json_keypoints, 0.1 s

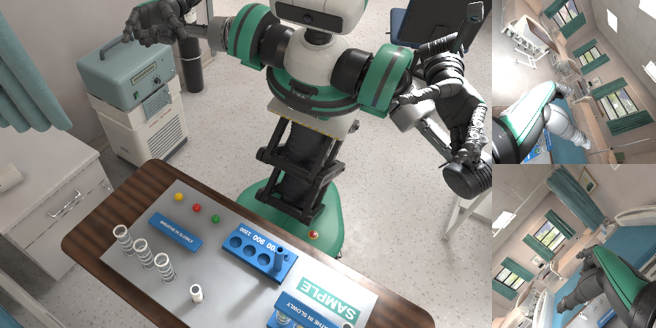R 438 -211 1332, 68 73 -8, 73 -68 6, 72, tips 15 -12 123, 15 105 124, 6 43 78, -10 39 70, -21 38 64. L 412 340 1350, 95 -31 5, -31 -94 12, 96, tips 15 12 123, 21 -106 124, 4 -106 125, -13 -107 122, -28 -104 102. Base. Camera 905 310 1742, -53 -34 -78, -54 84 0
{"right": {"points": [356.2, -298.4, 1341.5, 404.7, -180.2, 1328.8, 471.6, -242.5, 1334.8], "thumb": [15.2, -12.2, 123.0], "index": [15.1, 105.3, 123.7], "middle": [6.2, 43.3, 78.5], "ring": [-9.8, 39.4, 70.5], "little": [-21.4, 38.1, 63.6]}, "left": {"points": [297.7, 376.6, 1343.5, 393.6, 284.9, 1356.7, 429.8, 394.3, 1343.2], "thumb": [15.0, 12.0, 123.1], "index": [21.1, -105.6, 124.2], "middle": [4.0, -106.2, 125.3], "ring": [-12.6, -106.9, 121.5], "little": [-28.1, -104.4, 102.2]}, "base": [0.0, 0.0, 0.000]}

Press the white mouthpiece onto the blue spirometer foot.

{"right": {"points": [356.2, -298.5, 1341.5, 404.7, -180.2, 1328.9, 471.6, -242.5, 1334.9], "thumb": [14.9, -12.0, 123.1], "index": [14.9, 105.7, 124.2], "middle": [6.1, 43.8, 74.5], "ring": [-9.8, 40.4, 66.5], "little": [-21.4, 39.1, 59.6]}, "left": {"points": [297.7, 376.6, 1343.6, 393.5, 284.9, 1356.8, 429.8, 394.3, 1343.3]}}
